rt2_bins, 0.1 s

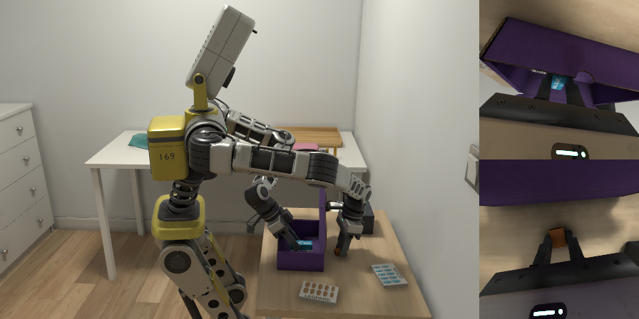R 464 -135 775, -21 1 -98, 4 100 0, 28. L 316 -127 807, 58 -11 -81, 19 98 0, 25. Base. Camera 56 -1287 1543, 7 93 -35, 100 -9 -3

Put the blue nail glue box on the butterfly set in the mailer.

0 128 128 128 128 128 128 193 128 128 125 128 128 129 161 128 128 128
